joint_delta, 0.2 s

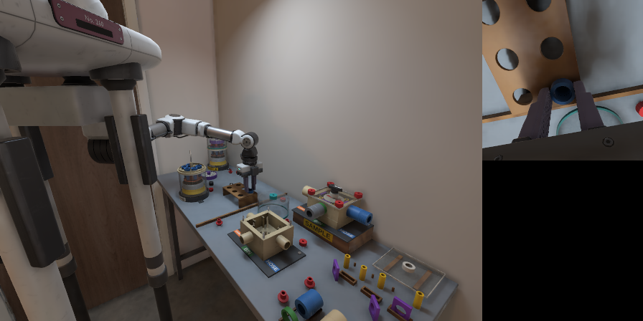R joints 1 93 99 104 89 81 35, 542 -397 66, -1 0 -100, 65 -76 0, 28. Torso joints 673. Base. Camera -359 -486 491, 94 13 -31, 13 -99 -2

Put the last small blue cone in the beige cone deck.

R499506494502494505500498
